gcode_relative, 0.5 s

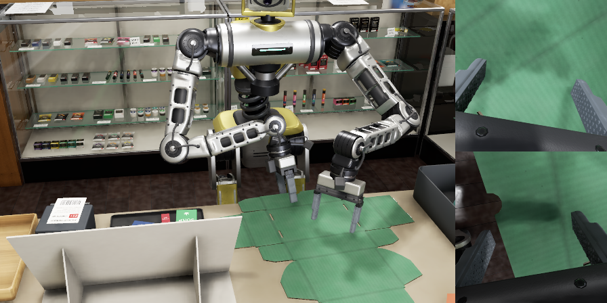R 281 23 19, 29 16 -94, 95 7 31, 85. L 454 98 38, 16 -14 -98, -65 -76 0, 94. Base. Camera 1477 -344 818, -87 14 -47, 15 99 0

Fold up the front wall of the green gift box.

T1 G91 G1 X18.7 Y1.9 Z17.9
T2 G91 G1 X-2.2 Y2.7 Z-27.7
